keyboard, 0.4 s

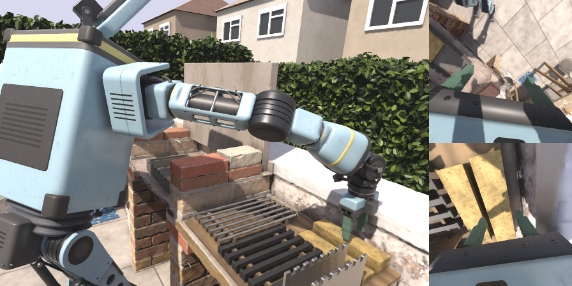R 426 424 663, 6 100 3, 85 -7 52, 63. L -563 106 1220, 0 100 0, -91 0 41, 110. Base. Camera 506, 1 26 97, 100 -5 0

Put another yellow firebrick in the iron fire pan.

R> f16 s1
